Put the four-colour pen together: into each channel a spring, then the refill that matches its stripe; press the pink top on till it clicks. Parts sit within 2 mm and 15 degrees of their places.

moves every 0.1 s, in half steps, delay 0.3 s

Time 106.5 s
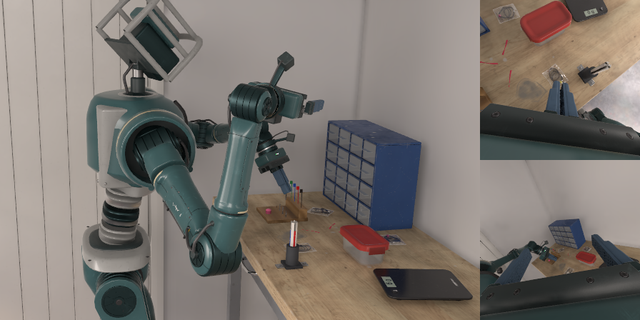C514 R532544558545507589588516455110e492614510 L540630658545583467442500419003e475605733

L499506424499524502500
L500506451500514500500
L499506477
L500502493
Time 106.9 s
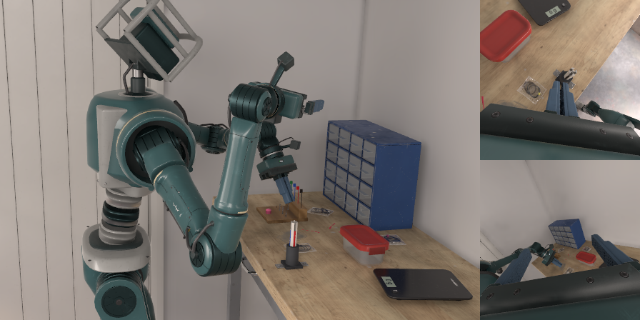C514 R532544558545507589588516455110e492614510 L540630638535583457423500436003e484606722

hold
hold
L515502493497500505500
L529506486495500511500
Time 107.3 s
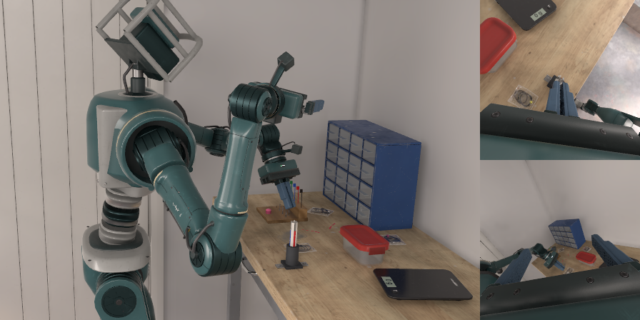C514 R532544558544507589588516455110e492614510 L540631633534583456421500439003e486607720

L538506480495500514500
L535508481496500512500
L521512488497500508500
L507516497
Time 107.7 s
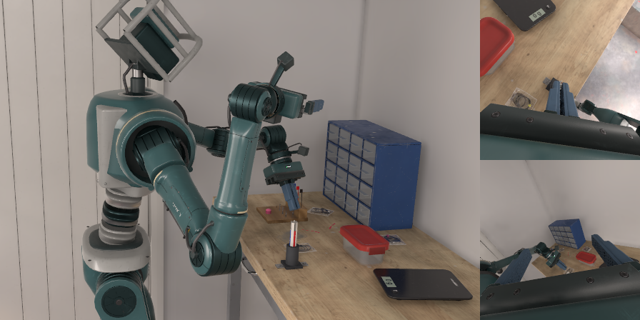C514 R532544558544507589588516455110e492614510 L545632631528584454421493439003e488606716

L500512500
hold
hold
L496502499
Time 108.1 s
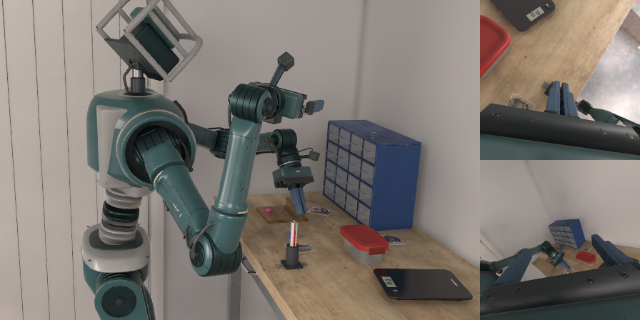C514 R532544558544507589588516455110e492614510 L548635629525584453421490439003e490607713

L491504499
L489506498
L491506496
hold
hold
